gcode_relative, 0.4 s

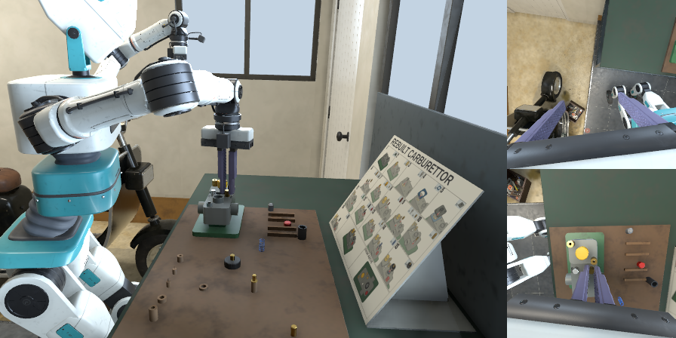R 435 -141 111, 0 0 -100, 90 -43 0, 12. L 336 414 318, 0 0 -100, 0 -100 0, 128. Base. Camera 293 -1062 455, 21 93 -29, 98 -22 2

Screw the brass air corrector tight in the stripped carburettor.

T1 G91 G1 X0.3 Y0.2 Z0.2 A0.1 B0.1 C-36.3 S27.5
